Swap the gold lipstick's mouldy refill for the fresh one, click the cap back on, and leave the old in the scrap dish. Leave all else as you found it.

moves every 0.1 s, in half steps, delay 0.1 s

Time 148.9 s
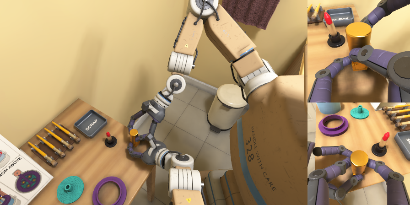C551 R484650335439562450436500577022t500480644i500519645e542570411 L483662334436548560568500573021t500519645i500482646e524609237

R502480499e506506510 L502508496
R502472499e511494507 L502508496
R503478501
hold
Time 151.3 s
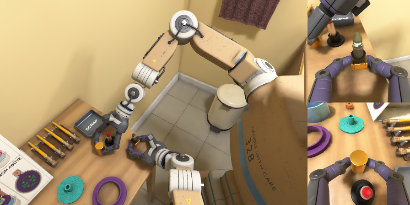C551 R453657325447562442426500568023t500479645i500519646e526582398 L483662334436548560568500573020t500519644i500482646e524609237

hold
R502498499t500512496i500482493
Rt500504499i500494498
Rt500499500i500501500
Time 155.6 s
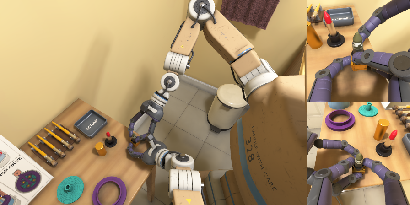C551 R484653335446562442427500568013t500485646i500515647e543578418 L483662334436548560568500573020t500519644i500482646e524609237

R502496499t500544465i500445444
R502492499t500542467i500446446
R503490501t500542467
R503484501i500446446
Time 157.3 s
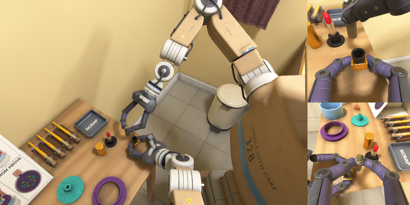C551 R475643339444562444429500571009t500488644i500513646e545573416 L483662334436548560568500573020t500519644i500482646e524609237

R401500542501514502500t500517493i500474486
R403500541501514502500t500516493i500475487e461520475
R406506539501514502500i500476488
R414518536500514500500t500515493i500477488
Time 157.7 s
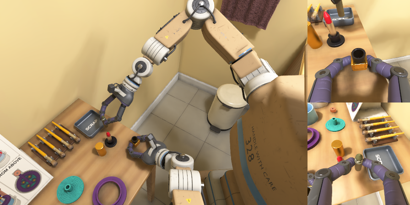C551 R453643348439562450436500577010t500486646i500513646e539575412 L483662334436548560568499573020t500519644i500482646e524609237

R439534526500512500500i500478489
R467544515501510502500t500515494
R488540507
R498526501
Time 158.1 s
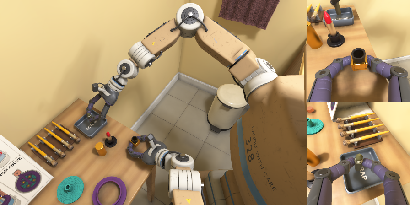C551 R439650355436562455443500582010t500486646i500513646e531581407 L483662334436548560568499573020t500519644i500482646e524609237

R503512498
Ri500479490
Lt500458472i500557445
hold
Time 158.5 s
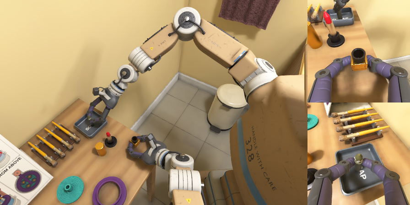C551 R439654355435562456443499582010t500486646i500513646e530583406 L483662334436548560568500573020t500519644i500482646e524609237

Rt500511496i500484493
Rt500504499i500494498
Rt500499500i500501500
Rt500497500i500503500
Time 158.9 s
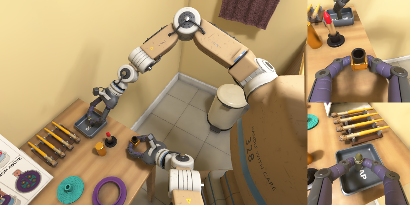C551 R439654355435562456443499582012t500485646i500514646e530583406 L483662334436548560568499573020t500519644i500482646e524609237

Rt500495500i500505500
Rt500494500i500506500
hold
hold
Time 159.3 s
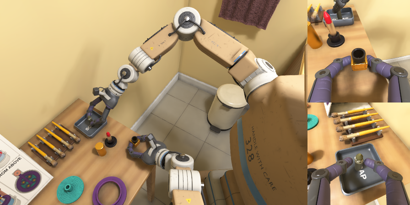C551 R439654355435562456443499582023t500480646i500519647e530583406 L483662334436548560568499573020t500519644i500482646e524609237

R502494499t500495500i500505500
R509480504t500496500
R519462507
R536450501498498501500
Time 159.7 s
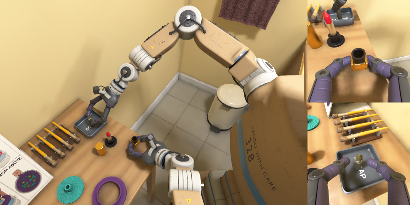C551 R440652356435562456443499582032t500475646i500524647e531582407 L483662334436548560568499573020t500519644i500482646e524609237

R549448491498496501500
R560462468498494501500e529480520
R565480449498492501500e519488512
R567488440499492503500e513490506
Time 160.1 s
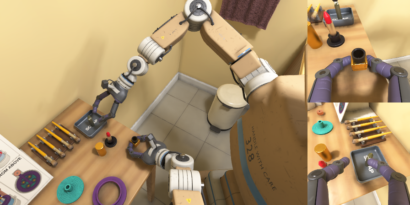C551 R450643352435560453441500581034t500475646i500525647e538576412 L483662334436548560568500573020t500519644i500482646e524609237

R565488441499492503500e508490502
R554490450498494501500
R539494464498494501500
R521494480
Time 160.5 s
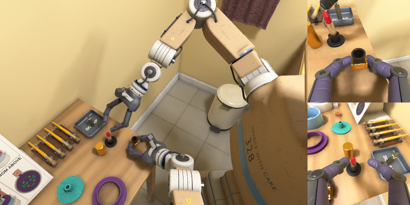C551 R462642341437559450437499578034t500475646i500525647e541574413 L483662334436548560568500573020t500519644i500482646e524609237

hold
hold
R502498499
R501502497
R496518493
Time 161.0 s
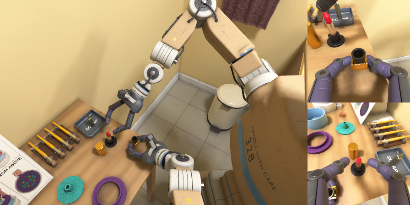C551 R464641339437559449436499577034t500474646i500525647e541573413 L483662334436548560568499573020t500519644i500482646e524609237

R489534490
R488542488
R489540490t500505500i500496500
R492532491t500506498i500492498
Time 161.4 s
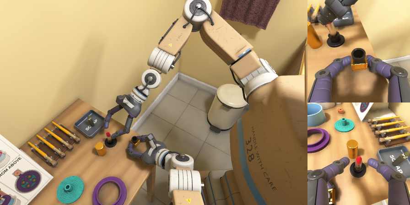C551 R462648338438559449436499577034t500474646i500525647e537576410 L483662334436548560568499573020t500519644i500482646e524609237

R495526491t500504500i500496500
R498514497t500507498i500491497
Rt500500501i500499500
Ri500502501
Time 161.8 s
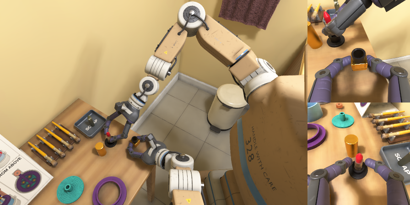C551 R460654337437559449436499577021t500481646i500519646e533580409 L483662334436548560568499573020t500519644i500482646e524609237

Rt500503501i500499502
hold
Rt500505500i500495500
Rt500505500i500495500
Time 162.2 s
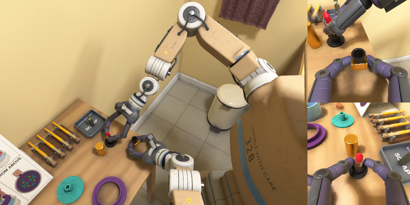C551 R460654337437559449436499577015t500485646i500516647e533580409 L483662334436548560568499573020t500519644i500482646e524609237

Rt500501500i500497500
Rt500507497i500489496
Rt500514493i500479489
Rt500519490i500472484
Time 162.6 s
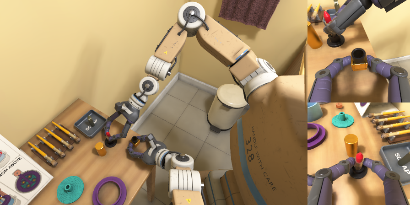C551 R460654337437559449436499577011t500486646i500514647e533580409 L483662334436548560568499573020t500519644i500482646e524609237

Ri500473486
Rt500519491i500473486
Rt500518491
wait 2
R505470497
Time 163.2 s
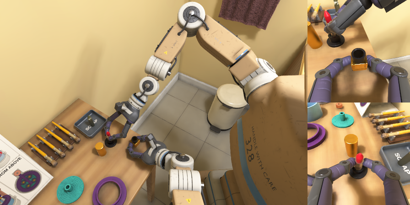C551 R460654337437559449436499577009t500487645i500514646e533580409 L483662334436548560568499573020t500519644i500482646e524609237

R514446496500498500500
R547440497500492500500
R582452496502486499500
R603458495502484499500e557488547
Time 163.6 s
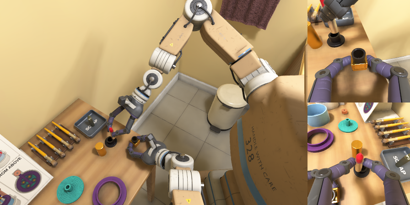C551 R467645336439559446433499575009t500487645i500514646e538575411 L483662334436548560568499573020t500519644i500482646e524609237

R601466492500484500500e553498545
R571492494500488500500
R536520497
R511520498501496497500
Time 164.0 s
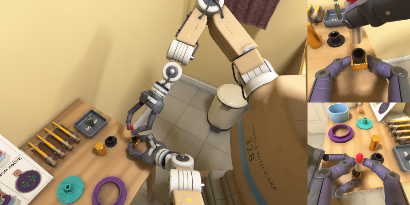C551 R483641335444559441427499568009t500487645i500514646e548573419 L484662334436548560568500573020t500519644i500482646e524609237

R503506498
hold
hold
R502500499
R501504497
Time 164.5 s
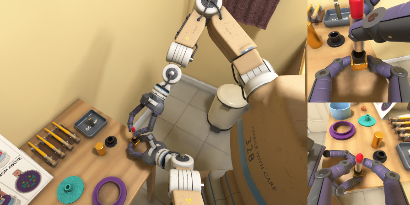C551 R484643335446559441426500567009t500487645i500514646e548575420 L483662334436548560568500573020t500519644i500482646e524609237

R501506497
R502504496 Lt500458473i500557444
R502506496
R502508499
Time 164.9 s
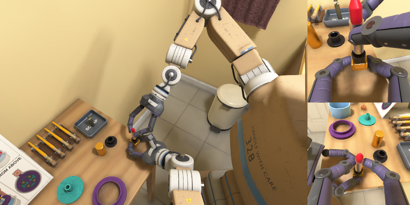C551 R484645335446559441426500567009t500487645i500514646e547576419 L483662334436548560568499573020t500519644i500482646e524609237

R502512499
R502512499
hold
R502500499
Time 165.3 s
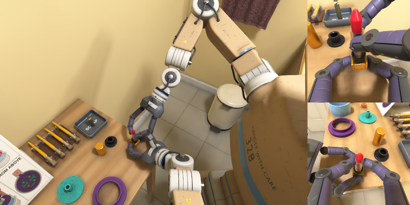C551 R484648335446559441426500567009t500487645i500514646e546577419 L483662334436548560568499573020t500519644i500482646e524609237

hold
hold
R503512498t500529483i500458472
R503528498t500541469i500446449
R502530499t500542466i500445445
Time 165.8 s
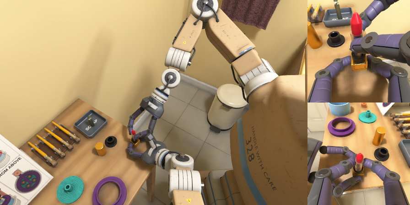C551 R484649335446559441426500567009t500488645i500513646e545578419 L483662334436548560568499573020t500519644i500482646e524609237

R502524499
R502518499t500541468
R503518501t500540469i500444445
hold
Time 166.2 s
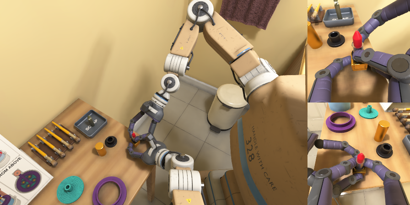C551 R484654335445559440426500567008t500490644i500514646e543581419 L483662334436548560568500573020t500519644i500482646e524609237

R501516502502500499500
hold
hold
R501508502
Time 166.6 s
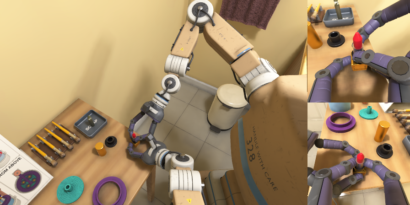C551 R484654335444558440426499567008t500489644i500514646e543582419 L483662334436548560568500573020t500519644i500482646e524609237

R501502502
R501496502
R501490502
hold
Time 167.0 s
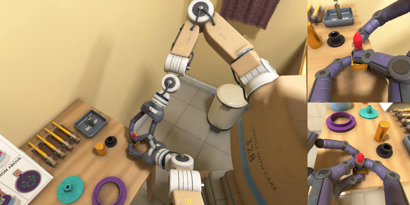C551 R484654335445559440426499567008t500489644i500514646e543581419 L483662334436548560568499573020t500519644i500482646e524609237

hold
hold
R502494499t500523487i500464479
R502496499t500499500i500499500
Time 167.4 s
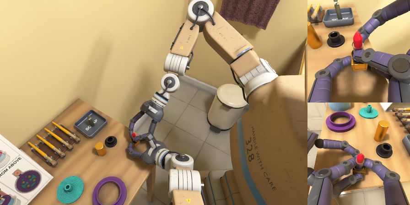C551 R484654335445559441426499567008t500489644i500514646e543581419 L483662334436548560568499573020t500519644i500482646e524609237

Rt500498500i500502500
Rt500497500i500504500
R502498499t500495500i500506500
Rt500492501i500506500
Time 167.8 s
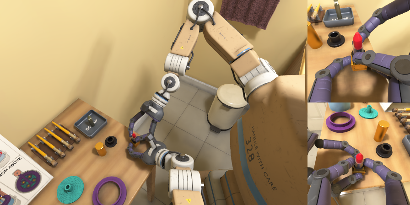C551 R484653335445559441426499567015t500485645i500517646e543581419 L483662334436548560568500573020t500519644i500482646e524609237

Ri500504500
hold
hold
R503494501t500494500i500507500
R510474508t500490500i500511500
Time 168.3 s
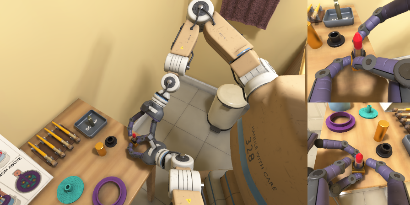C551 R484654335445559441426499567027t500478646i500521646e543581419 L483662334436548560568499573020t500519644i500482646e524609237

R516454514
R508442514
R488442507i500502500
R449462489502500499500
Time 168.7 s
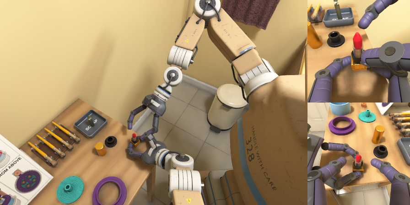C551 R486646338445559440426499567047t500468646i500532646e549578422 L483662334436548560568500573020t500519644i500482646e524609237

R414484475503500498500
R398500468502500496500
R400508470
R427522477502502499500
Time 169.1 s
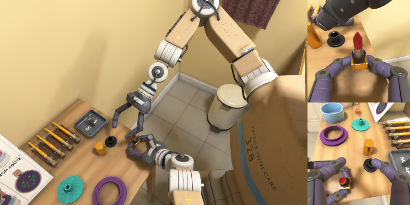C551 R470642334447561441426500567048t500468646i500532646e541572412 L483662334436548560568499573020t500519644i500482646e524609237

R456532485
R481524493501500502500
hold
hold
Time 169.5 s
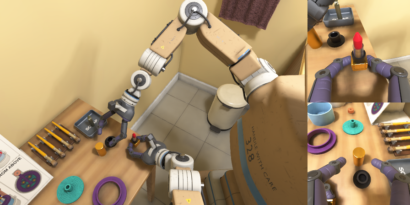C551 R459647331447562442426500567048t500468646i500532646e533575405 L483662334436548560568499573020t500519644i500482646e524609237

hold
R494516490e486518492
R486534481e472532482
R482542478
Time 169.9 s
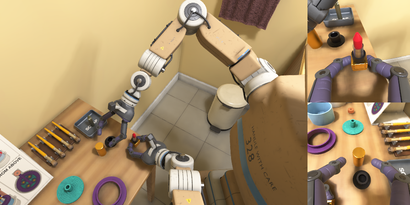C551 R458649331447561442426499567048t500468646i500532646e532576404 L483662334436548560568500573020t500519644i500482646e524609237

R483536480t500503500i500496500
R487530482t500505499i500493499
R492524486t500503500i500497500
R496512490t500506499i500491498
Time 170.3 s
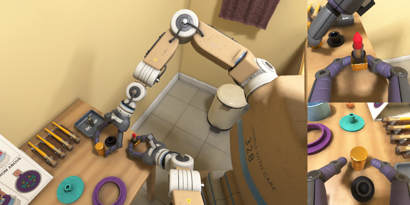C551 R454657327447562442426499567042t500470646i500529646e526582399 L483662334436548560568499573020t500519644i500482646e524609237

Rt500499501i500500501
Rt500499501i500502501
Rt500503501i500497501
hold
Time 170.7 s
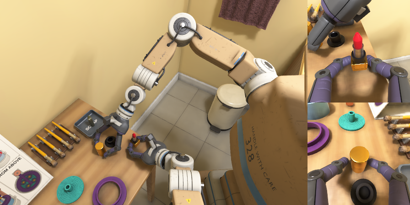C551 R453659325447561442426499567037t500472646i500526646e525584398 L483662334436548560568499573020t500519644i500482646e524609237

Rt500505500
Rt500505500i500495500
Rt500505500i500495500
Rt500501500i500499500
